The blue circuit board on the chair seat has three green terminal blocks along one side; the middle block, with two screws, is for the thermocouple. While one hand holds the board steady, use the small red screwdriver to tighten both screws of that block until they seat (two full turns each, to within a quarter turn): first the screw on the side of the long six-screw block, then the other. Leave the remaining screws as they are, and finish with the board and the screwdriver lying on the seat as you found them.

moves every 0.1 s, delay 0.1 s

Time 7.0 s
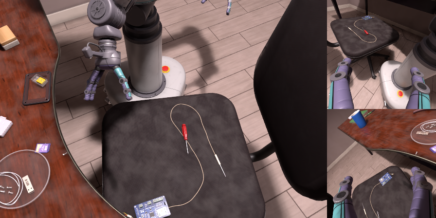C558 R475619331502555417408532520083t500450596i508549597m492549597e505564401 L550660457453550428415495552083t500550596i508451597m492451597e555596520

hold
R502501497501496502500t500504500i500496500m500496500
R506503492504490506500t500507500i500493500m500493500
R508505488506484510500t500510500i500490500m500490500
R509506486507479511500t500510500i500490500m500490500
R508506485508476512500t500509500i500490500m500490500
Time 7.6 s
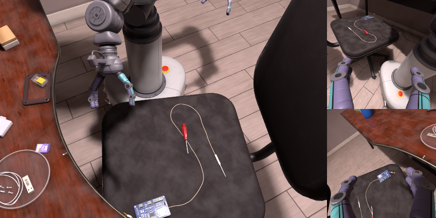C558 R479621326512563423402519500067t500460596i508539597m492539597e501563396 L550660457453550428415495552083t500550596i508451597m492451597e555596520

R507505485509475513500t500507500i500489500m500489500
R507505486509475513500t500506500i500489500m500489500
R506506487508474512500t500505500i500489500m500489500e493506479
R505508488508473512500t500506500i500489500m500489500e496509477
R504509488508474512500t500507500i500489500m500489500
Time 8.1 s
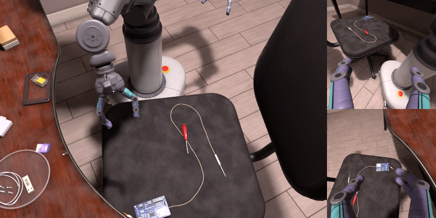C558 R483625319528579445411499454042t500470597i508523597m492523597e496565385 L550660457453550428415495552083t500550596i508451597m492451597e555596520

R505510489508474511500t500508500
R506512490508473511500t500508499i500494499m500494499
R508515491507473511500t500509499i500495499m500495499
R509519491507473511500t500506500i500497500m500497500
R511522491506472510500t500505500i500498500m500498500
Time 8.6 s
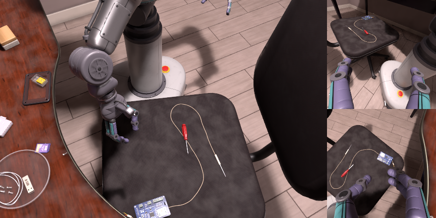C558 R487633314531591473447493416021t500481596i508514597m492514597e494572373 L550660457453550428415495552083t500550596i508451597m492451597e555596520

R513525490505472510500t500505500e504524479
R515529490504473511500t500504499i500497499m500497499
R516532490503474511500t500511496i500491497m500491497
R516531489501476509500t500501500i500499500m500499500
R515530488500478509500t500499501i500503501m500503501
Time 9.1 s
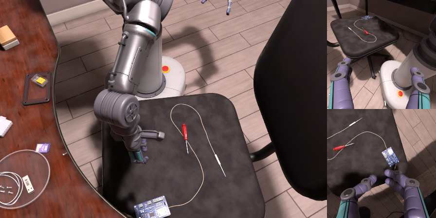C558 R495649309520598493497493400007t500490594i508508595m492508595e496587362 L550660457453550428415495552083t500550596i508451597m492451597e555596520

R512528488499481509500
R509524489498484508500
R506519489498487508500i500501500m500501500
R503515490498489507500
R501511491498491506500
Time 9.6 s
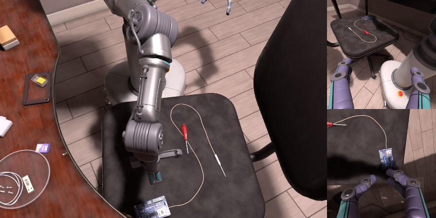C558 R499662302506600494527492404014t500487596i508513597m492513597e498601358 L550660457453550428415495552083t500550596i508451597m492451597e555596520

R500507493498494504500
R499504495498497503500
hold
hold
hold
R500502501e501503501 L500502500e500502500
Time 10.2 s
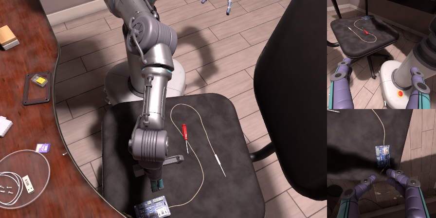C558 R499664300502600491533491406014t500487596i508513597m492513597e498604357 L550660457453550428415495552083t500550596i508451597m492451597e555596520

R500508500e501510500 L500508500e500509500
R500516500e500517500 L500516500e500516500
R500522500e500522500 L500523500e501522500
R500525500e500524499 L500525500e501525500
R499524500e499522499 L500523500e501523500
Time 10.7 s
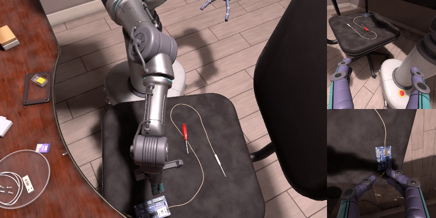C558 R499674300502600491533491406014t500487596i508513597m492513597e498614357 L550670457453550428415495552083t500550596i508451597m492451597e555605520

R499520500e500520500 L499520500e500520500
R500518500e500519500 L499519500e500519500
R500516500e500517500 L500516501e499517500
R500510500e500513501 L500510501e498512501
hold
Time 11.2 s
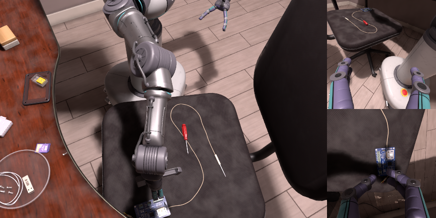C558 R499683300502600491533491406014t500487596i508513597m492513597e498624357 L550679457453550428415495552083t500550596i508451597m492451597e555615520

hold
hold
hold
hold
R500513500
R500526500
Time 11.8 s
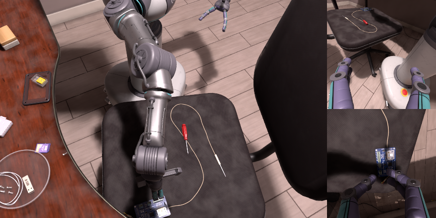C558 R499684300502600491533491406014t500487596i508513597m492513597e498625357 L550679457453550428415495552083t500550596i508451597m492451597e555615520

R500531500
R500531500
R500529500
R500526500
R500521500500501499500
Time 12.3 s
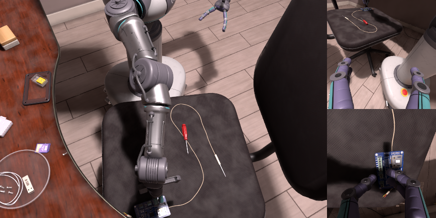C558 R499701300502600491533491406014t500487596i508513597m492513597e496638355 L550679457453550428415495552083t500550596i508451597m492451597e555615520

R500516500
R500512500500500500500
R500508500
R500504500
hold
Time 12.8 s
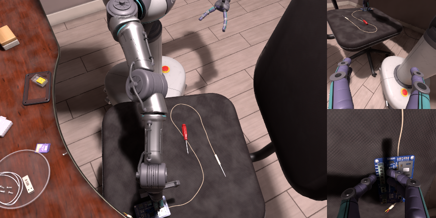C558 R499708300502600491532491406014t500487596i508512596m492513596e493644355 L550679457453550428415495552083t500550596i508451597m492451597e555615520

hold
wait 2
R500502500i500501501m500501501
hold
L500500499
hold
